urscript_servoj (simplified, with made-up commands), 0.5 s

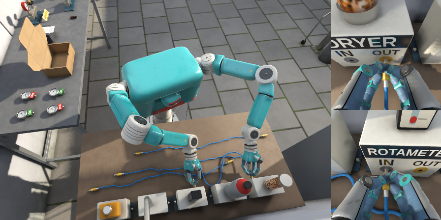R joints 119 25 -116 97 58 -68 -100, 583 -68 51, 79 -18 -58, -56 -60 -58, 5, tips 0 -3 122, 7 0 123, 0 16 122, -15 0 121. L joints 105 58 -114 96 -139 27 41, 661 218 50, 77 -23 -59, 20 -80 57, 6, tips 0 4 121, 6 0 123, 0 -16 122, -16 0 122. Torso joints 362. Base. Camera 662 -254 1036, -46 19 -87, 39 92 0
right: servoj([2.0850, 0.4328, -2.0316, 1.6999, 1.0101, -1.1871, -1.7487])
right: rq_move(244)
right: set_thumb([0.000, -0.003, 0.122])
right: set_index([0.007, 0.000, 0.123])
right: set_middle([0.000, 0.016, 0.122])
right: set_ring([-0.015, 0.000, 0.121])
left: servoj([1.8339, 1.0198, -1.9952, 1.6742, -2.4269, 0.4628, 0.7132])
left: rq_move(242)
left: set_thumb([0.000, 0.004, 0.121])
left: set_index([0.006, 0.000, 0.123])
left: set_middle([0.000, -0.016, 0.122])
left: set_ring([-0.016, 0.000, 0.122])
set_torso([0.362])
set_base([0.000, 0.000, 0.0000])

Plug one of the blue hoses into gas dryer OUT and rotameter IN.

right: servoj([2.0676, 0.4338, -2.0390, 1.6632, 1.0023, -1.1645, -1.7710])
right: rq_move(255)
right: set_thumb([0.000, 0.027, 0.095])
right: set_index([-0.033, 0.000, 0.077])
right: set_middle([0.002, -0.025, 0.083])
right: set_ring([0.022, 0.002, 0.087])
left: servoj([1.8298, 0.9847, -2.0013, 1.6176, -2.3998, 0.4399, 0.6954])
left: rq_move(255)
left: set_thumb([0.000, -0.023, 0.096])
left: set_index([-0.033, 0.000, 0.078])
left: set_middle([-0.001, 0.024, 0.085])
left: set_ring([0.024, 0.001, 0.085])
set_base([0.000, 0.000, -0.0005])
